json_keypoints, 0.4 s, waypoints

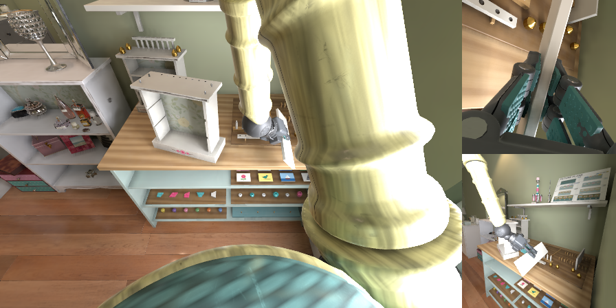R 548 -455 132, 23 -73 -64, -46 -66 60, 9. Base. Camera 123 -33 615, 63 -29 -73, -42 -91 0
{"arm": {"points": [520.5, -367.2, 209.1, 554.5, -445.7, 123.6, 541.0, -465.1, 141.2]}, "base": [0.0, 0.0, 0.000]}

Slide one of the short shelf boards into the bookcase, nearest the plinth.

{"arm": {"points": [463.4, -211.7, 179.6, 494.5, -316.1, 128.3, 488.7, -324.4, 145.6]}, "base": [0.0, 0.0, 0.001]}
